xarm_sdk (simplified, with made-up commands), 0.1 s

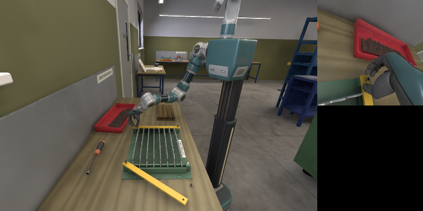R 538 -230 61, -1 -2 -100, 46 -89 1, 22, tips 15 28 124, 24 64 126, 6 67 125, -10 40 61, -21 39 55. Base. Camera 841 584 553, -47 -79 -38, -86 51 2
arm.set_servo_cartesian([538.1, -230.4, 61.4, 179.1, 1.0, 27.3])
arm.set_gripper_position(196)
arm.move_thumb(14.6, 28.3, 124.3)
arm.move_index(24.1, 64.3, 125.5)
arm.move_middle(6.4, 66.7, 125.2)
arm.move_ring(-10.0, 39.9, 60.7)
arm.move_little(-21.4, 39.1, 54.8)
base.move(0.0, 0.0, 0.0)

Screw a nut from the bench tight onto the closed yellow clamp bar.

arm.set_servo_cartesian([537.4, -230.3, 60.8, 179.8, 0.9, 54.5])
arm.set_gripper_position(191)
arm.move_thumb(14.7, 29.0, 123.9)
arm.move_index(24.1, 65.1, 125.6)
arm.move_middle(6.5, 65.4, 125.2)
arm.move_ring(-10.4, 40.2, 62.3)
arm.move_little(-21.0, 39.1, 56.0)
